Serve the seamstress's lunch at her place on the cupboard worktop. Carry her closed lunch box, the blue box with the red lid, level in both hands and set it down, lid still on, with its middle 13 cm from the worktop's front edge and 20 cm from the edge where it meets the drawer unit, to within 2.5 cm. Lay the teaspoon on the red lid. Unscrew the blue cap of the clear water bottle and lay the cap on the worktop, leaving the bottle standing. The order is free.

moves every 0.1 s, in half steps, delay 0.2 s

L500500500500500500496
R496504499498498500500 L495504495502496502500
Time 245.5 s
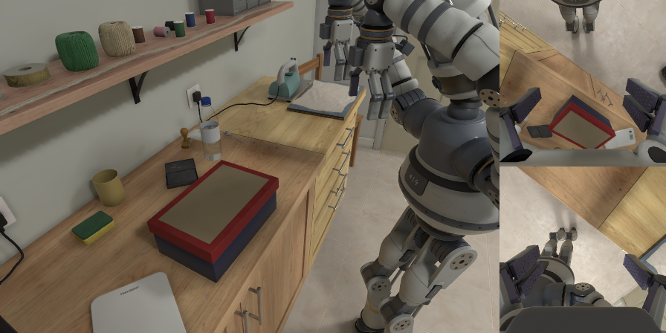C535 R558580480500600500487500599120e597556525 L563580420500600500514500401120e603550374

R491508496495496503500 L485508487505488505486
R477518488491490506500 L466518472512472510500
R464528483484482511500 L448526455519458514484
R451542477478476515500 L433534442526448515500
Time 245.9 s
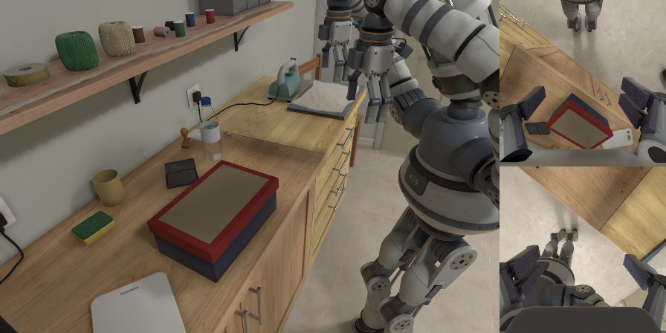C535 R556582479498600497483503599120e596557526 L560581418496600504523505403106e604550369

R441550471473470520500e473544538 L426536437532442516487
R434554468472468524500e469552541 L426538437535442513500
R432556469471468526497e472556542 L426538435537440513487e509532421
R432556469471468528500e479554539 L426538435538442509500
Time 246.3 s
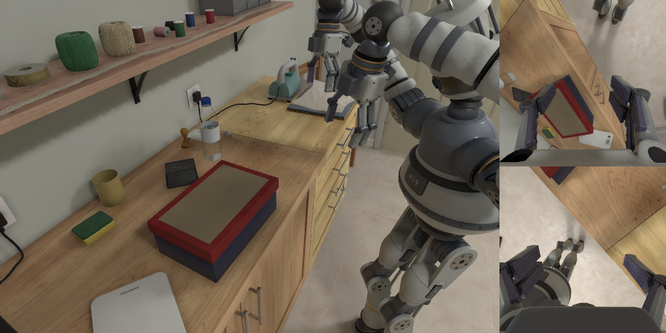C535 R545591474488597479463515592120e590565532 L545589405482596520556527422083e606554353

R431558469473470530500e481556537 L423540434542444506487
R431554469474470534500e482556534 L423536434546446505500
R431556469475470536500 L423538434547446503487
R432554469475472536500 L424536436549448500500
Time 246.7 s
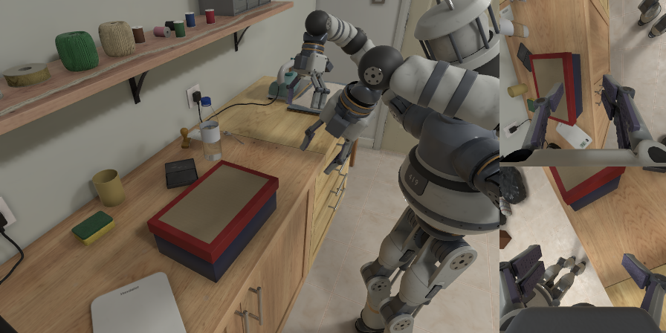C535 R531603467477588458441521578117e586576539 L530597392466587537578548460060e607562339

R432554469477474537500 L426538435551450498488
R432556469477476539500 L425540433552454496500
R432556469478478541497 L423538434554456493488
R438552474481480538500 L423538434557458491500
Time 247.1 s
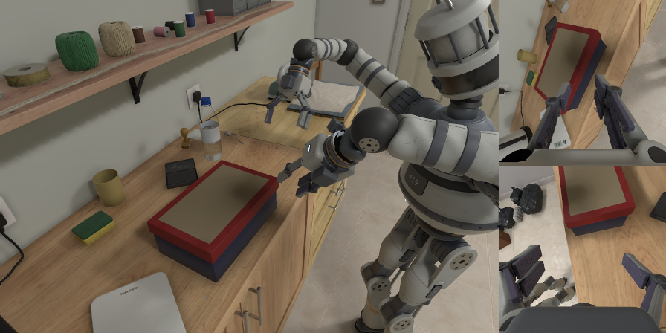C535 R517614461467573440422515561117e582586543 L515605379452572551585552507037e606572330

R445544479484484534500 L424538436559460490487
R458532484487488525500 L423538432561464488500
R473522489491494518500 L423536432561468488492
R485512495494498511500 L425536433560472486500
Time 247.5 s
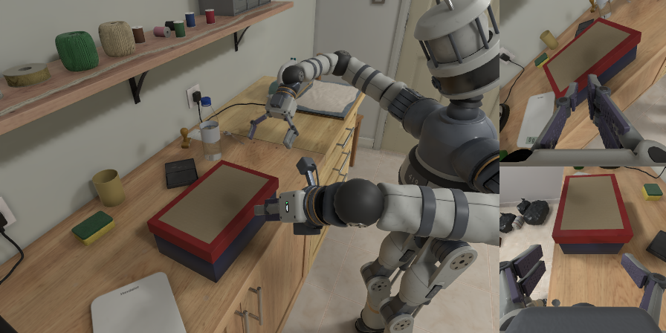C535 R506623456460557428413503550114e578595544 L500613366442553562581533548014e600585325

L429536439560474486495
L441530451551480488500
L458520466535486493500
R500500500 L478508482520492498500
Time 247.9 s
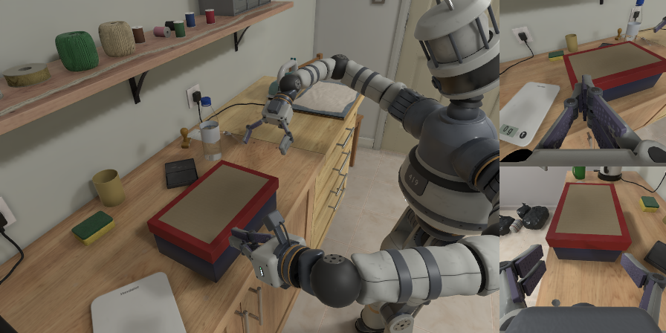C535 R504624455458553426413500549114e578597544 L486620354436533569573501568000e589600328

L490502492
hold
L498500500500500500500
hold
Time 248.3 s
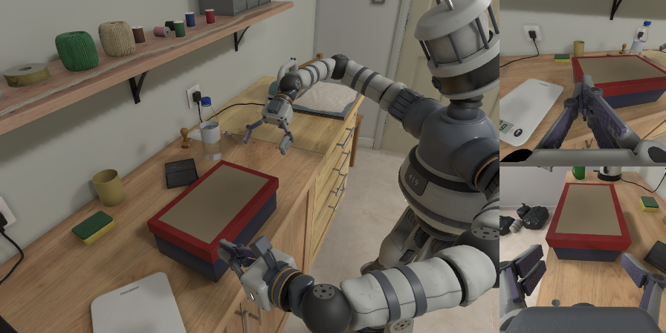C535 R504624455458553426413500549114e578597544 L483621351434527570571494570000e586603330

hold
R500504500 L500506500
R496522499501500496500e492504500 L496526499501500496500e494512493
R494546499e486512501 L494552499e494520481
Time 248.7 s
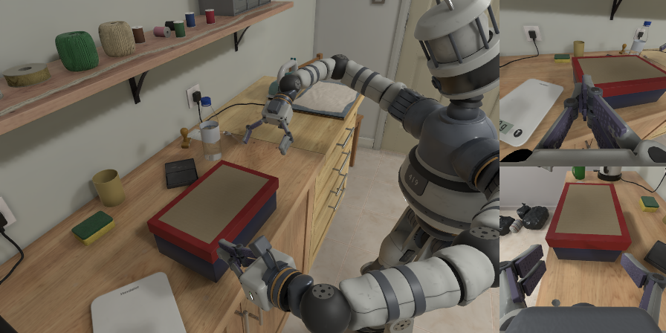C535 R504625455458553426413500549114e578597544 L483621351434527570571494570000e586604330

R496564499501498496500e482524504 L493570497501500494500e496526470
R500556500e489528508 L498556498e503522467
R502548502500500500500e493530507 L504546499e504524471
R502538500e497532507 L502536502e505524476
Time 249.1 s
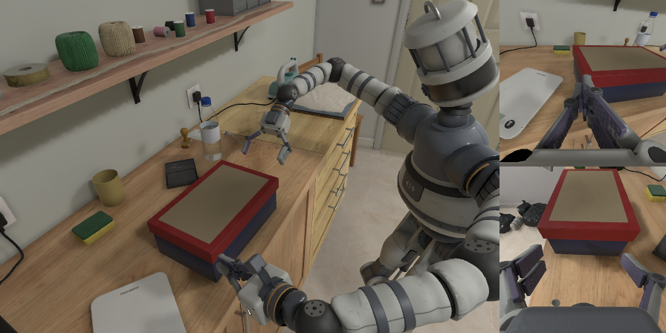C535 R503637455460555426413502549114e575601544 L482634351435530570570490570000e585609326

R502532498500500502500e499536506 L502530500499500504500e507526482
R502532500e501536506 L502530502e505528485
R502530500499500504500e503534504 L504524501e506526489
R502524500e505530503 L502518502500502502500e503522495
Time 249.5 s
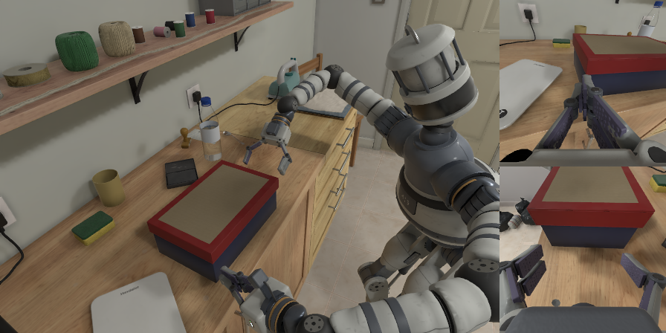C535 R504645455460554427413501549114e574608545 L482642351434529569570492571000e586614322

R502510500498500502500e508518500 L502506500501502504500e504512499
R502498500e508500498 L502494500e502500502
Le504498501
L500498500500500500500
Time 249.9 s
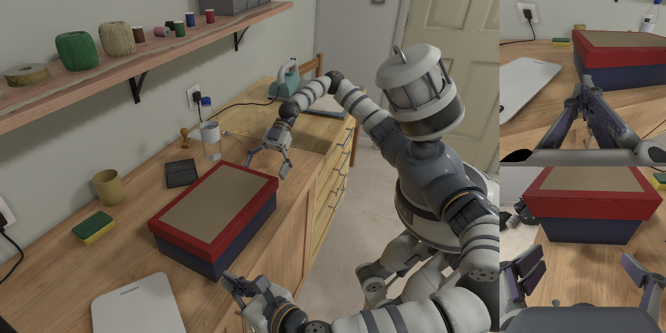C535 R504648455458553426413500549114e576612545 L483644351434528570571493570000e587617321

R500506500 L498508500
hold
hold
L489502498
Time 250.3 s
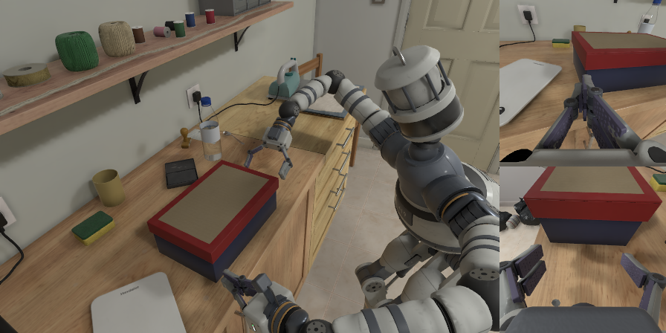C535 R504647455459553426413500549114e576611545 L483644351434528570571493570000e587617321

R500502500500498502500 L476504495
L455504491
R500502500500500500500 L440504488
L443504489
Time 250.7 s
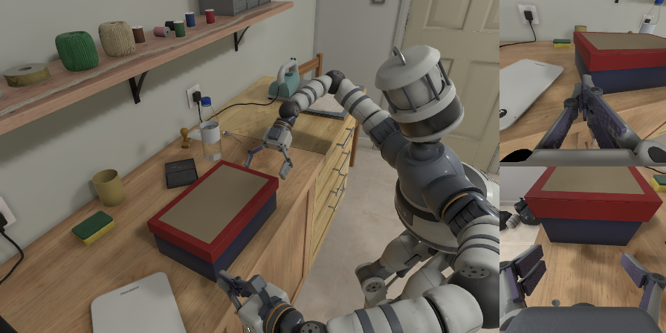C535 R504647455459553426412499548114e576612546 L479644350434528570571493570000e582619324

L458504494
L479502498
L492500500
hold
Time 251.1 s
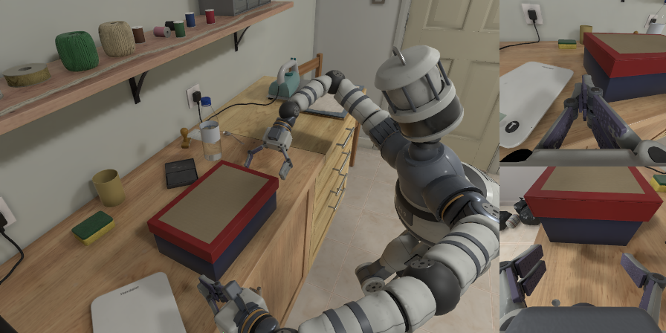C535 R504648455459553426413500549114e576612545 L470644349434528570571493570000e571625333

hold
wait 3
Re495520507
Re490538510
Re490544512
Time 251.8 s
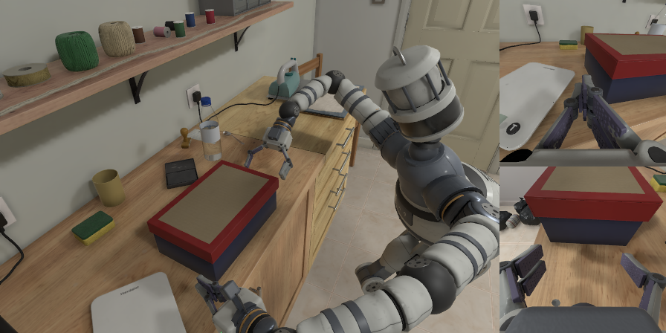C535 R504648455459553426413500549114e576612545 L470644349434528570571493570000e571625333

Re489544508
Re491542508
Re491540506
Re491538504
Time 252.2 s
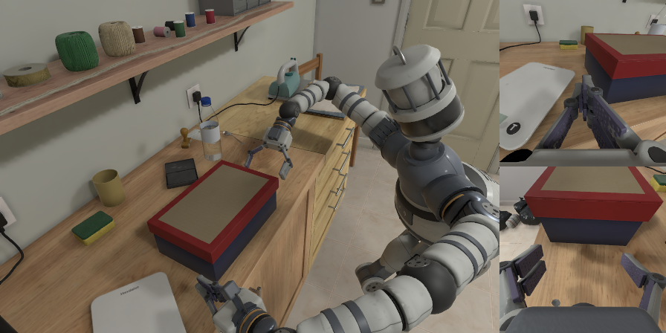C535 R504648455459553426413500549114e573622548 L470644349434528570571493570000e571625333

Re490536502
Re490538502
hold
hold
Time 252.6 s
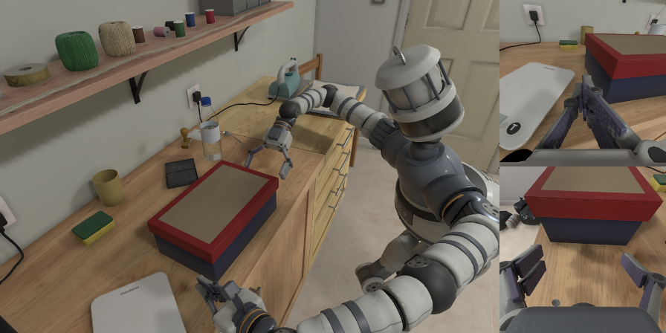C535 R504648455459553426413500549114e571629548 L470644349434528570571493570000e571625333

hold
hold
R496506493 L492510512
R491514484 L484518524
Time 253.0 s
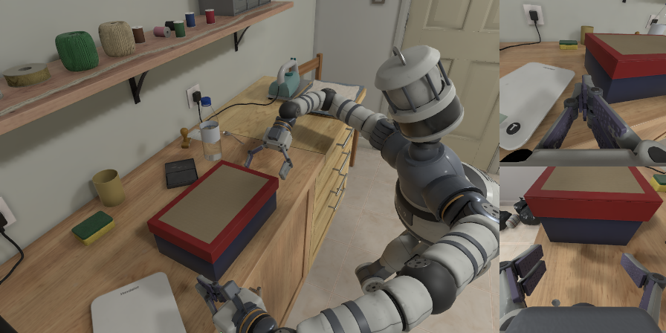C535 R504648455459553426413500549114e571630548 L470644349434528570571493570000e571625333

R480524469 L472530542
R474528460e462506475 L466536556
R472526455 L466538562
R473520457 L469532559
